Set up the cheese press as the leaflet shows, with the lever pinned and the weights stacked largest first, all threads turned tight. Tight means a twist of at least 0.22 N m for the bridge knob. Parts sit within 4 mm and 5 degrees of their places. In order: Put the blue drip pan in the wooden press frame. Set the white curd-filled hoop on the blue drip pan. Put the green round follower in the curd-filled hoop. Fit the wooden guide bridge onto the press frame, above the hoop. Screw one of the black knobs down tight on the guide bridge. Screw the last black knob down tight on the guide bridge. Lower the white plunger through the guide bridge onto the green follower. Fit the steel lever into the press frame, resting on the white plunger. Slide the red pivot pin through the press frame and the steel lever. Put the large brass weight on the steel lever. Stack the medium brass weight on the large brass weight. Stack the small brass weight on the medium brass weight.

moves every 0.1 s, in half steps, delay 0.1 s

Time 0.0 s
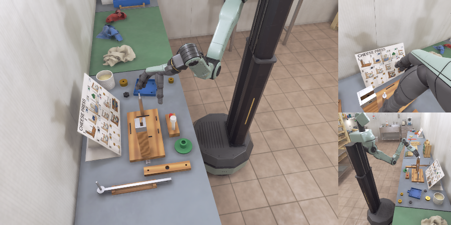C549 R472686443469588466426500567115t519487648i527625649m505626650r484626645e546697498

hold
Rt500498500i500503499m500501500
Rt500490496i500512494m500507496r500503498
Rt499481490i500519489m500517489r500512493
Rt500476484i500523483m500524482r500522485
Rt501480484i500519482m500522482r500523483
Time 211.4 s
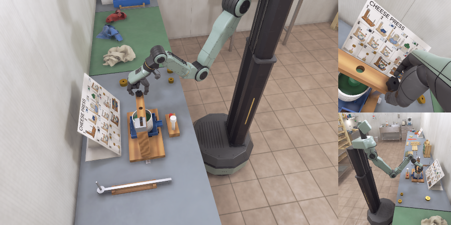C549 R451730489499600500400499493032t519521648i519591650m508552589r487548579e537728531

hold
R500486497502506499500m500500501
R501472494
R501466492
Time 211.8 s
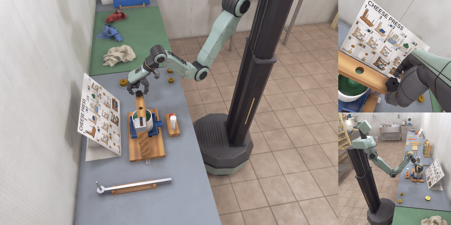C549 R451727488500600500400500496031t519521648i519591650m508552589r487548579e535726529

R501470492500502500500
R501480494
hold
hold
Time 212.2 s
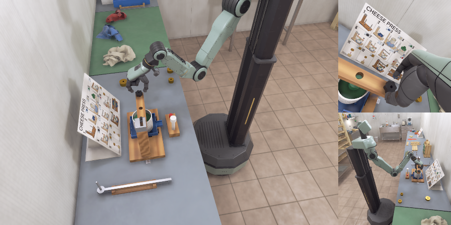C549 R451722487500600500400500496031t519521648i519591650m508552590r487548579e533724527

hold
Ri500502501
Rt500492501i502510502m499502513
Rt500481502i504520502m498514538
Rt501473500i508527499m499549554
Rt501479499i507522498m501563543
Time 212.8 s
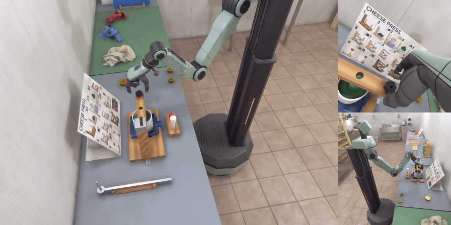C549 R451722487500600500400500496083t519498650i526617651m506583642r487548579e533724527

Rt501485497i507513497m502549517
Rt500493498i504505499m501528502
Rm500513500
Rm500507500
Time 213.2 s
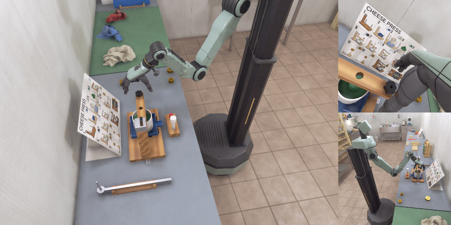C549 R451722487500600500400500496115t520488648i531626649m508624650r487548579e533724527

hold
hold
R506500498503492503500t500508501i500497501m500497500
R513500494504484505500t500512501i500493501m500493500
R528500487506478508500t500513501i500491501m500490500
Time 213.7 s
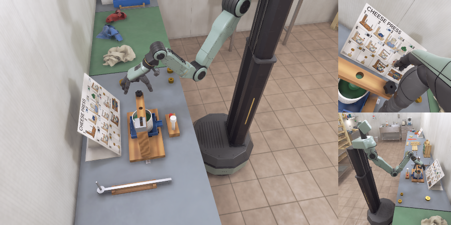C549 R452722487499600501400499492112t520492648i531623650m508624650r487548579e534725528

R542500482509472511500t500511500i500490499m500490500
R548502479509468511500t500510500i500491499m500490500
R549502478509466511500t500511500i500491500m500490500
R549502478509466511500t500511500i500491500m500489500
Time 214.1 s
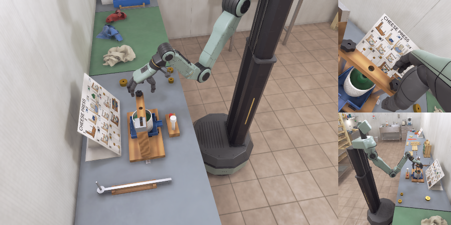C549 R462723482488599507406491467080t520509649i531608650m508609650r487548579e542730529

R548502479509466511500t500511500i500489500m500489500
R546502481509466511500t500509500i500489500m500489500
R546504481509466511500t500502500i500489500m500489500
R546504481510466510500t500501500i500495500m500495500
